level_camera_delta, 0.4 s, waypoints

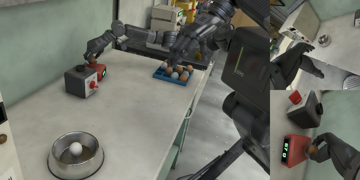R -200 500 1155, -36 84 40, -72 3 -70, 35, tips 15 21 125, 24 70 125, 6 71 126, -11 42 57, -22 41 52. L 178 252 624, 0 100 0, 94 0 34, 96, tips 15 12 123, 21 -106 124, 4 -106 125, -13 -107 122, -28 -104 102. Camera 613, 4 51 86, 100 -8 0

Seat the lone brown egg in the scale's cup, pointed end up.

R500497500500500500506t500497500i500504500m500504500r500500500l501500501 L500500500
